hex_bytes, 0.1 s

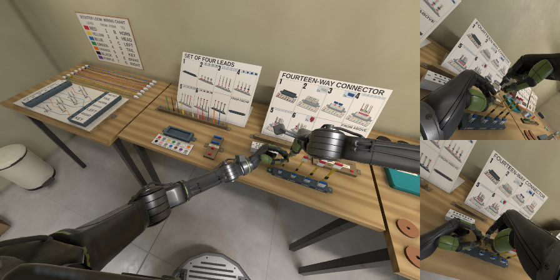R 291 474 361, -1 99 11, 46 -9 88, 0, tips 15 37 124, 16 55 126, 7 45 62, -10 43 56, -22 42 51. L 283 522 365, 96 3 -27, -27 17 -95, 0, tips 15 -40 124, 24 -55 125, 6 -52 125, -10 -42 56, -22 -41 51. Base. Head 6 49. Camera 1426, 0 75 66, 100 0 0

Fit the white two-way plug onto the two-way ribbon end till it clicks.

800800800800800800FE88008008008008008008008008008008008008008008008008008008007FA824FE6800800800800800800800800800800800800800800800800800800800800
